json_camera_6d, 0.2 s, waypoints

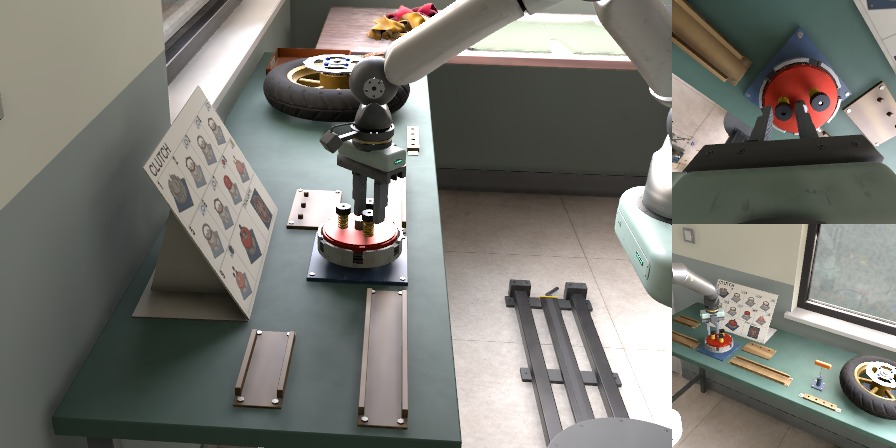R 56 -20 1384, -1 90 44, -71 -32 63, 32. Base. Camera 700, 2 -90 -44
{"arm": {"position": [0.056, -0.020, 1.384], "rotation": [-0.705, 0.304, -0.641, -0.709, -0.321, 0.628], "gripper": 0.032}, "base": [0.000, 0.000, 0.000]}

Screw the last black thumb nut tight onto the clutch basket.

{"arm": {"position": [0.056, -0.020, 1.384], "rotation": [-0.310, 0.417, -0.854, -0.951, -0.150, 0.272], "gripper": 0.032}, "base": [0.000, 0.000, 0.000]}
